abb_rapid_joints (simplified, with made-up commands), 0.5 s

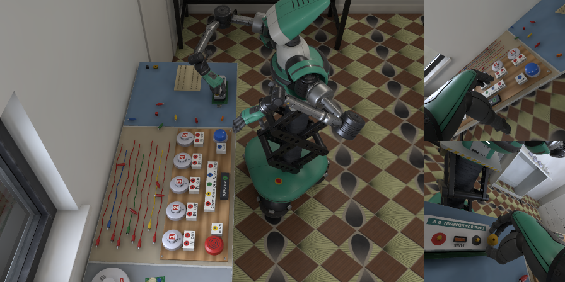R joints 102 36 -97 95 129 -80 -86, 412 -52 68, 0 0 -100, -76 65 0, 29, tips 15 25 124, 24 69 125, 6 69 125, -10 41 62, -21 39 56. L joints 101 110 -61 129 105 -78 7, 359 375 245, 0 0 -100, -97 26 0, 96, tips 15 12 123, 21 -106 124, 4 -106 125, -13 -107 122, -28 -104 102. Torso joints 220. Base. Camera 708 1504 1563, -10 -63 -77, -98 20 -4
T_ROB_R: MoveAbsJ [101.8,36.4,-97.2,95.2,129.0,-80.3,-86.2], v10, fine, tool0;
T_ROB_R: g_MoveTo 28.7;
T_ROB_R: Set_thumb [14.6,25.3,123.7];
T_ROB_R: Set_index [24.0,68.8,125.0];
T_ROB_R: Set_middle [5.9,69.2,125.0];
T_ROB_R: Set_ring [-10.0,40.5,61.9];
T_ROB_R: Set_little [-21.4,39.2,56.0];
T_ROB_L: MoveAbsJ [101.2,109.8,-61.3,128.5,104.8,-77.6,7.4], v10, fine, tool0;
T_ROB_L: g_MoveTo 96.0;
T_ROB_L: Set_thumb [15.1,12.0,123.1];
T_ROB_L: Set_index [21.1,-105.7,124.2];
T_ROB_L: Set_middle [4.0,-106.2,125.3];
T_ROB_L: Set_ring [-12.5,-106.9,121.5];
T_ROB_L: Set_little [-28.1,-104.4,102.2];
Set_torso [220.5];
Set_base [0.0,0.0,0.0];

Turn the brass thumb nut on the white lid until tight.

T_ROB_R: MoveAbsJ [101.1,24.4,-96.8,85.4,126.1,-99.9,-112.5], v100, fine, tool0;
T_ROB_R: g_MoveTo 29.4;
T_ROB_R: Set_thumb [14.7,25.2,123.8];
T_ROB_R: Set_index [23.9,68.9,125.0];
T_ROB_R: Set_middle [5.9,68.7,125.2];
T_ROB_R: Set_ring [-10.0,40.5,65.4];
T_ROB_R: Set_little [-21.5,39.5,59.3];
T_ROB_L: MoveAbsJ [101.1,109.8,-61.4,128.6,104.7,-77.5,7.4], v10, fine, tool0;
